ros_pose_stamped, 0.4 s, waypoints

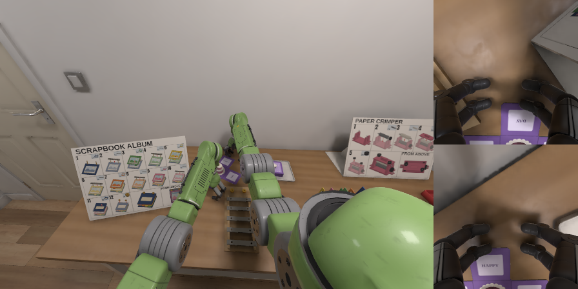R 644 -448 -1, 2 -4 -100, -85 -52 0, 46, tips 19 -31 131, 18 31 131, -18 31 130, -18 -31 130. L 497 -207 -1, -2 5 -100, 85 52 0, 46, tips 18 31 131, 18 -31 131, -18 -30 131, -18 31 131. Base. Camera 109 -42 644, 68 -36 -64, -46 -89 0
right_pose: {position: {x: 0.6440, y: -0.4483, z: -0.0010}, orientation: {x: 0.872, y: -0.489, z: 0.020, w: 0.012}}
right_gripper: {position: 0.0457}
right_thumb: {thumb_x: 0.0186, thumb_y: -0.0309, thumb_z: 0.1307}
right_index: {index_x: 0.0184, index_y: 0.0309, index_z: 0.1308}
right_middle: {middle_x: -0.0184, middle_y: 0.0312, middle_z: 0.1305}
right_ring: {ring_x: -0.0184, ring_y: -0.0308, ring_z: 0.1305}
left_pose: {position: {x: 0.4971, y: -0.2073, z: -0.0007}, orientation: {x: -0.488, y: -0.873, z: -0.014, w: 0.022}}
left_gripper: {position: 0.0465}
left_thumb: {thumb_x: 0.0184, thumb_y: 0.0312, thumb_z: 0.1309}
left_index: {index_x: 0.0184, index_y: -0.0313, index_z: 0.1309}
left_middle: {middle_x: -0.0184, middle_y: -0.0305, middle_z: 0.1307}
left_ring: {ring_x: -0.0184, ring_y: 0.0308, ring_z: 0.1307}
base: {forward: 0.0000, left: 0.0000, turn_left: 0.000}

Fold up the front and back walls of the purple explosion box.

right_pose: {position: {x: 0.6423, y: -0.4452, z: 0.0145}, orientation: {x: 0.872, y: -0.490, z: 0.014, w: 0.009}}
right_gripper: {position: 0.0458}
right_thumb: {thumb_x: 0.0185, thumb_y: -0.0308, thumb_z: 0.1307}
right_index: {index_x: 0.0184, index_y: 0.0315, index_z: 0.1307}
right_middle: {middle_x: -0.0184, middle_y: 0.0309, middle_z: 0.1309}
right_ring: {ring_x: -0.0184, ring_y: -0.0317, ring_z: 0.1313}
left_pose: {position: {x: 0.4985, y: -0.2100, z: 0.0157}, orientation: {x: -0.491, y: -0.871, z: -0.010, w: 0.015}}
left_gripper: {position: 0.0469}
left_index: {index_x: 0.0184, index_y: -0.0313, index_z: 0.1308}
left_middle: {middle_x: -0.0184, middle_y: -0.0313, middle_z: 0.1307}
left_ring: {ring_x: -0.0184, ring_y: 0.0318, ring_z: 0.1317}
